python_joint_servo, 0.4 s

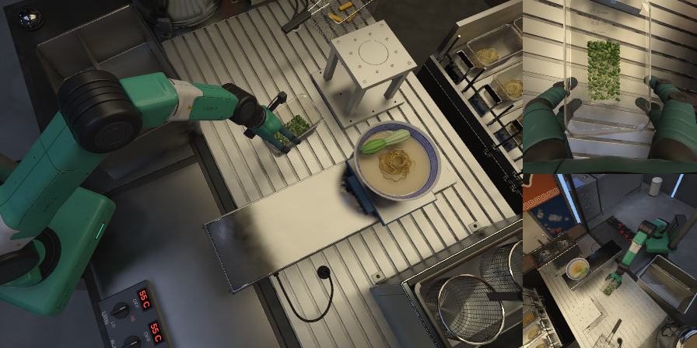R joints -53 49 87 -21 18 101, 482 521 79, 36 30 -88, 84 -52 16, 96, tips 18 -54 147, 18 57 147, -18 48 145, -18 -54 146. Torso joints 878. Camera 575 75 991, -10 32 -94, 94 34 1
arm.servo_j([-0.931, 0.862, 1.512, -0.360, 0.309, 1.771])
arm.gripper.move(0.096)
arm.move_thumb(0.018, -0.054, 0.147)
arm.move_index(0.018, 0.057, 0.147)
arm.move_middle(-0.018, 0.048, 0.145)
arm.move_ring(-0.018, -0.054, 0.146)
torso.move(0.878)

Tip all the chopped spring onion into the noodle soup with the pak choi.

arm.servo_j([-0.926, 0.816, 1.511, -0.330, 0.354, 1.720])
arm.gripper.move(0.081)
arm.move_thumb(0.018, -0.028, 0.146)
arm.move_index(0.018, 0.015, 0.144)
arm.move_middle(-0.018, 0.008, 0.139)
arm.move_ring(-0.018, -0.009, 0.140)
